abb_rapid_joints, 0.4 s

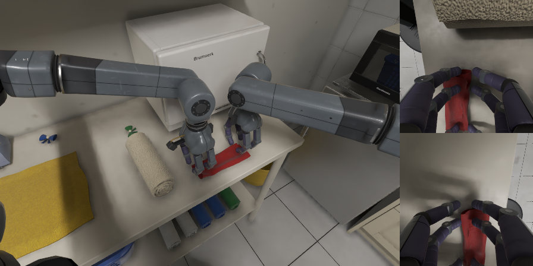R joints 84 26 -96 95 84 -82 -155, 637 -2 27, 0 0 -100, -71 -71 0, 22, tips 22 -21 176, 22 21 176, -22 21 176, -22 -21 176. L joints 100 50 -114 107 -89 72 101, 514 126 29, 0 0 -100, 71 71 0, 22, tips 22 21 176, 22 -20 176, -22 -21 176, -22 21 176. Torso joints 663. Head 14 47. Camera 127 20 604, 66 17 -73, 25 -97 0
T_ROB_R: MoveAbsJ [84.1,26.1,-96.1,95.0,84.1,-82.0,-155.3], vmax, fine, tool0;
T_ROB_R: g_MoveTo 22.1;
T_ROB_R: Set_thumb [22.0,-20.7,175.6];
T_ROB_R: Set_index [22.1,20.6,175.9];
T_ROB_R: Set_middle [-22.1,20.8,175.7];
T_ROB_R: Set_ring [-22.1,-20.8,175.5];
T_ROB_L: MoveAbsJ [99.5,49.7,-113.9,107.4,-88.8,72.3,101.2], vmax, fine, tool0;
T_ROB_L: g_MoveTo 21.8;
T_ROB_L: Set_thumb [21.9,20.7,176.0];
T_ROB_L: Set_index [22.1,-20.2,175.8];
T_ROB_L: Set_middle [-22.1,-20.8,175.8];
T_ROB_L: Set_ring [-22.1,20.9,175.5];
Set_torso [662.8];
Set_head [14.3,47.1];

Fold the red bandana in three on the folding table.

T_ROB_R: MoveAbsJ [84.5,26.6,-95.8,96.2,84.3,-82.5,-154.7], vmax, fine, tool0;
T_ROB_R: g_MoveTo 24.9;
T_ROB_R: Set_thumb [22.0,-22.7,175.6];
T_ROB_R: Set_index [22.1,22.6,175.9];
T_ROB_R: Set_middle [-22.1,22.8,175.7];
T_ROB_R: Set_ring [-22.1,-22.8,175.5];
T_ROB_L: MoveAbsJ [99.8,49.7,-113.5,107.8,-88.6,72.7,101.5], vmax, fine, tool0;
T_ROB_L: g_MoveTo 24.6;
T_ROB_L: Set_thumb [22.0,22.7,176.0];
T_ROB_L: Set_index [22.1,-22.3,175.8];
T_ROB_L: Set_middle [-22.1,-22.8,175.8];
T_ROB_L: Set_ring [-22.1,22.9,175.5];
